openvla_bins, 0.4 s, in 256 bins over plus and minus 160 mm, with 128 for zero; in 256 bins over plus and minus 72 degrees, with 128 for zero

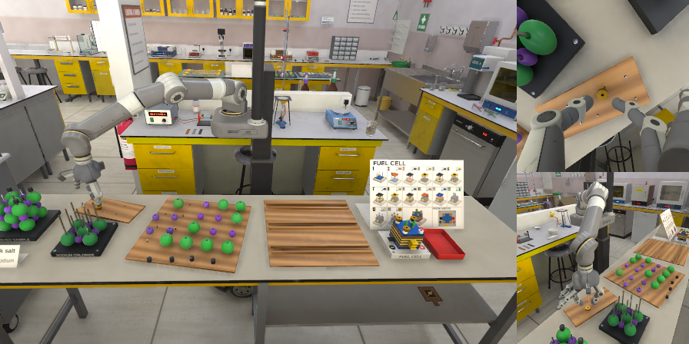R -686 110 1196, -3 87 49, -71 -37 60, 32, tips 0 -29 176, 30 124 157, 0 26 178, -30 124 157. Base. Camera 775, 3 -87 -49

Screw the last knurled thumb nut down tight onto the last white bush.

128 131 130 128 128 128 54 128 128 128 128 128 128 128 128 128 128 128 128 128 128 128
